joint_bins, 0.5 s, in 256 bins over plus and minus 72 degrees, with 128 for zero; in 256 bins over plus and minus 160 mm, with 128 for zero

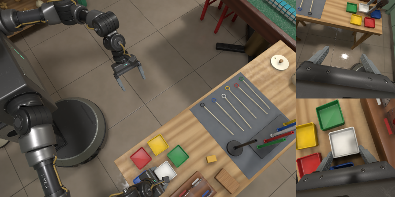R joints -54 67 64 100 -72 -7 -103, 336 -689 18, 48 -1 -88, -2 -100 0, 79. L joints 90 -19 -71 61 -69 -1 -104, 483 -282 163, -3 -62 -79, -100 5 0, 100. Torso joints 593. Camera 291 -668 1045, 21 30 -93, 81 -59 -1

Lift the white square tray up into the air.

128 128 130 128 126 128 129 161 128 128 128 128 128 128 128 232 128
